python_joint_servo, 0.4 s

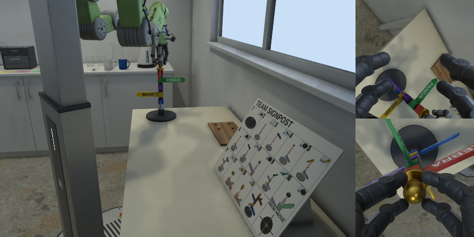R joints -45 13 59 43 64 -153 -100, 434 158 304, 0 -1 -100, -87 -49 0, 14, tips 19 -15 146, 18 16 147, -18 16 147, -18 -16 147. L joints 33 9 80 26 90 -137 144, 582 350 409, 37 -46 -81, 24 -79 56, 55, tips 18 36 146, 18 -36 146, -18 -36 147, -18 36 146. Torso joints 820. Base. Camera -398 -1081 538, 57 75 -34, 79 -61 0
right.servo_j([-0.791, 0.218, 1.030, 0.750, 1.118, -2.670, -1.738])
right.gripper.move(0.014)
right.move_thumb(0.019, -0.015, 0.146)
right.move_index(0.018, 0.016, 0.147)
right.move_middle(-0.018, 0.016, 0.147)
right.move_ring(-0.018, -0.016, 0.147)
left.servo_j([0.581, 0.165, 1.399, 0.451, 1.567, -2.391, 2.511])
left.gripper.move(0.055)
left.move_thumb(0.018, 0.036, 0.146)
left.move_index(0.018, -0.036, 0.146)
left.move_middle(-0.018, -0.036, 0.147)
left.move_ring(-0.018, 0.036, 0.146)
torso.move(0.820)
base.move(0.000, 0.000, 0.000)

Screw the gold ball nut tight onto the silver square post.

right.servo_j([-0.791, 0.253, 0.902, 0.892, 1.241, -2.805, -2.418])
right.move_ring(-0.018, -0.015, 0.147)
left.servo_j([0.581, 0.165, 1.400, 0.451, 1.568, -2.391, 2.511])
left.gripper.move(0.056)
left.move_thumb(0.018, 0.035, 0.146)
left.move_ring(-0.018, 0.035, 0.147)
